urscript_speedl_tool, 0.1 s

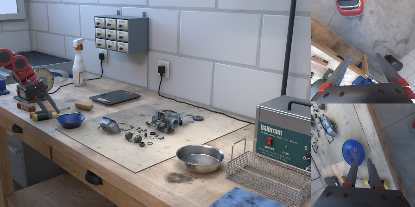R -406 464 1362, 48 87 11, -85 49 -19, 25. L -933 309 1506, 0 100 0, -100 0 3, 80. Camera 526, 0 30 96, 100 0 0

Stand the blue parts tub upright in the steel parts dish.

speedl(in_tool([-0.007, -0.001, 0.051, 0.00, 0.00, 0.00]), a=5) # right
rq_move(174) # right
speedl(in_tool([0.000, 0.000, 0.000, 0.00, 0.00, 0.00]), a=5) # left
rq_move(0) # left
